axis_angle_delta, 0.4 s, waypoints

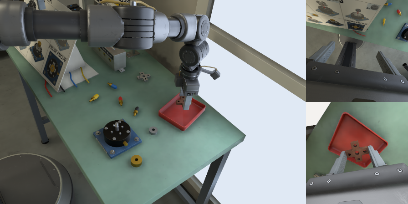R 629 -459 67, 0 0 -100, -53 -85 0, 57. L 315 -33 351, 0 0 -100, 0 -100 0, 110. Camera 53 -922 749, 49 53 -70, 78 -62 7

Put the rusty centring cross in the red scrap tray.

right position: -0.1 0.0 -3.6; rotation: -0.35 0.85 0.39 0.1; gripper: 4.7
left position: -0.1 0.0 0.0
